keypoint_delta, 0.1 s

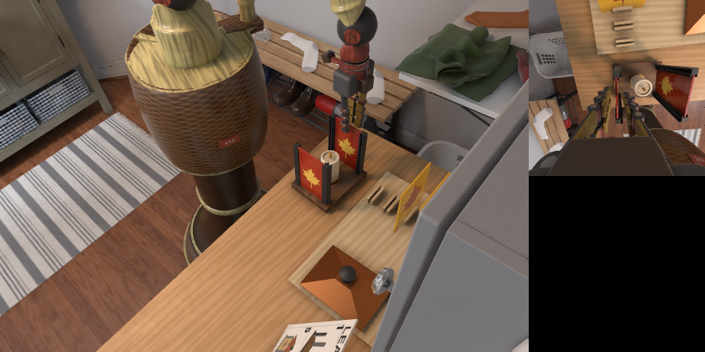R 145 762 771, 1 100 1, -73 1 -69, 24. Camera 956, -8 78 62, 99 10 0

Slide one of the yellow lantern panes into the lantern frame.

R512474479501499499509499491
